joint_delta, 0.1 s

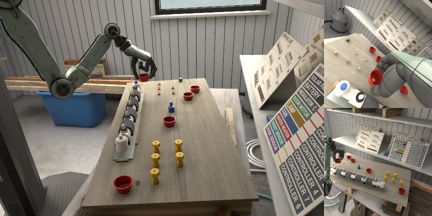R joints -17 10 123 -18 -98 22, 573 101 862, 2 0 -100, 97 -23 1, 47, tips 20 21 149, 31 87 150, 8 87 150, -13 52 67. Torso joints 566. Base. Camera 396 -1098 1264, 19 88 -44, 97 -24 -7

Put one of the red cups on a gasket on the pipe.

R458468543474472525486t500510499i499495499m500495499r500500500 B500500500
